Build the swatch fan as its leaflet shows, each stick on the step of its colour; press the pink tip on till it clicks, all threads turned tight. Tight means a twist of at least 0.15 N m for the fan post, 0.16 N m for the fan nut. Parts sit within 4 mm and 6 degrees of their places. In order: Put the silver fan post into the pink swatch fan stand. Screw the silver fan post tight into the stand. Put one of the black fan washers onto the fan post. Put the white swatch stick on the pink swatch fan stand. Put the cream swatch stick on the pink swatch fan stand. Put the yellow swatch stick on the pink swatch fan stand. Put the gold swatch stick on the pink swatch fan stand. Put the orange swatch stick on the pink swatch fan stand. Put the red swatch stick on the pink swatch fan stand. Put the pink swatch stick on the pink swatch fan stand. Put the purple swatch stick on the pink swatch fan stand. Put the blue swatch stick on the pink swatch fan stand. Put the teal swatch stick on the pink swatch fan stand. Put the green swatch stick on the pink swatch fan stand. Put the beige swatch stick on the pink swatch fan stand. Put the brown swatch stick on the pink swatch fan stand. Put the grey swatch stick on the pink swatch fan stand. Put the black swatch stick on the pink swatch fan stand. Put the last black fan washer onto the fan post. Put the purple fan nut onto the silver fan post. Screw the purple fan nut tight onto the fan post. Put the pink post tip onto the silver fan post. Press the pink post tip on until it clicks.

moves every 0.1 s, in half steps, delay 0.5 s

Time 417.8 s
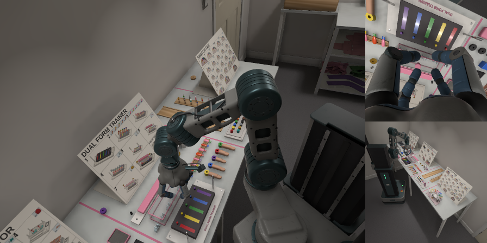C543 R475700368501600500421501439040t500471657i530500658m500529658r471500658e536596365

R393514490502512501500
R393516490502510501500
R392518491502510501500
R393522497502512501500
R398528508502514501500
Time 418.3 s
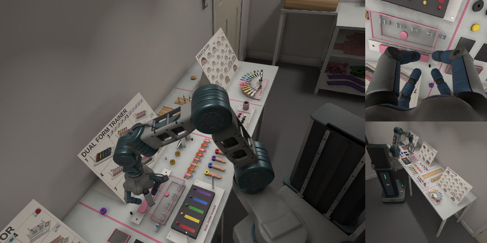C543 R443704365502600501415502448040t500471657i530500658m500529658r471500658e503605362

R407536518501514502500
R422542526501512504500
R440544531501510504500
R460542528501508502500
R473538522501506502500
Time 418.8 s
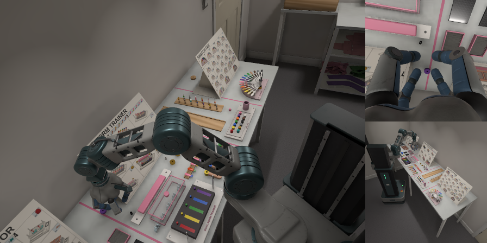C543 R415709363503600503409503458040t500471657i530500658m500529658r471500658e478620357

R485528514
R494518508
hold
R500502500
hold
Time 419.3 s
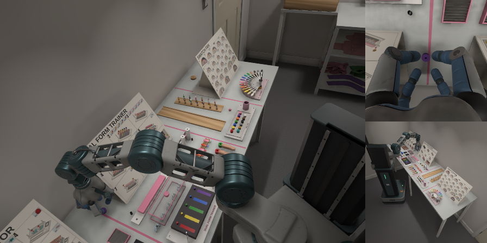C543 R399719368503600502406503466040t500471657i530500658m500529658r471500658e465633358

hold
hold
hold
hold
hold
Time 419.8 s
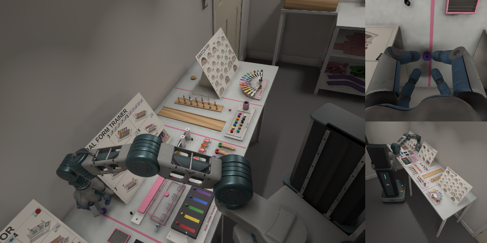C543 R396724370502600503405502468040t500471657i530500658m500529658r471500658e463637358

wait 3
R500508500
R500516500e501514504
R500528500498500501500
R501536502497500503500
R500536500497500503500
R502530499497500503500
R500520500
R500512500
R500506500
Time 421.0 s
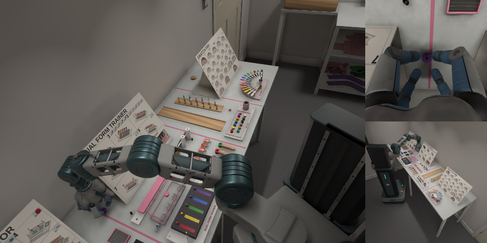C543 R397727370502600502406502467040t500471657i530500658m500529658r471500658e463639359

hold
hold
hold
Rt500505500i495500500m500495500r506500500
hold
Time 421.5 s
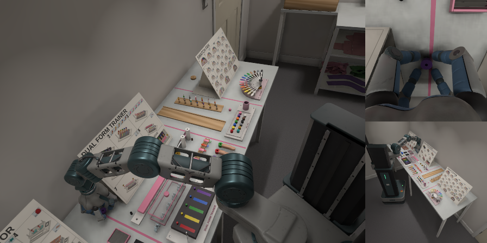C543 R396734370500600500405500467040t500471657i530500658m500529658r471500658e463641360

Rt500505500i494500500m500495500
Rt500505500i494500500m500495500r506500500
Rt500505500i495500500m500495500r506500500
Rt500505500i494500500m500495500r506500500
Rt500503500i499500500m500499500r501500500
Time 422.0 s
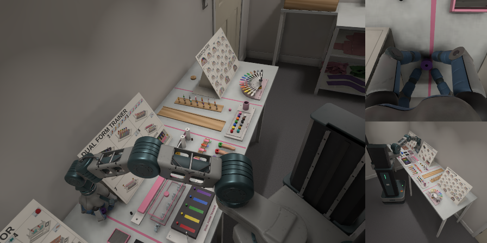C543 R397734370500600500405500467036t500473657i528500658m500528658r473500658e463642361

Rt500503498i494500497m500495497r506500497
Rt500505497i490500495m500490495r511500495
Rt500507496i486500493m500486493r514500493
Rm500487494
hold
R500498500
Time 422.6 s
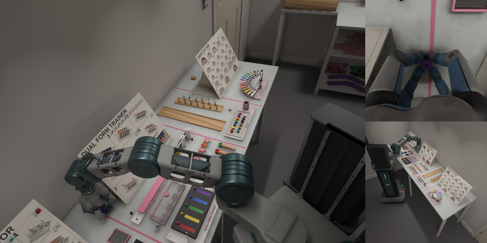C543 R397734370500600500405500467024t500479658i522500659m500522658r479500659e463641361

R500488500
R502474499
R503454497
R509438493499496498500
R524432483499486498500
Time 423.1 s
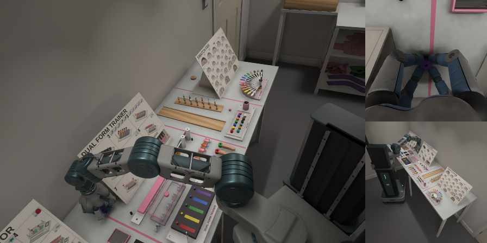C543 R397734370500600500405500467022t500480657i521500657m500521657r480500658e463642361

R544434471500478500500
R563434472500468500500e565434501
R577438485499462498500
R587450513499460498500
R589462537499460498500
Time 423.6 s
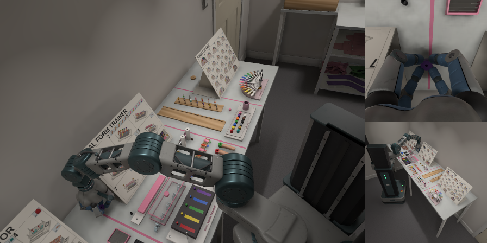C543 R397725370500600500406500466022t500480657i521500657m500521657r480500658e465636360

R585474559499464498500
R581482573499466498500
R576488578499468498500
R573492581499470498500
R570494586499472498500
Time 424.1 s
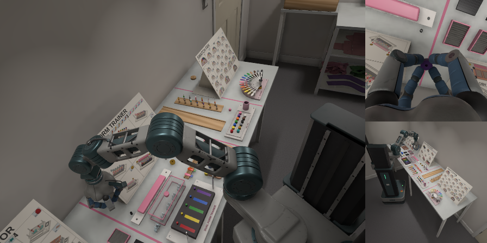C543 R414709366499600501419500441022t500480657i521500657m500521657r480500658e482618361

R568496587499472498500e553496541
R568498587500472500500
R568498587500472500500
R566498587499474498500
R564496588502474499500
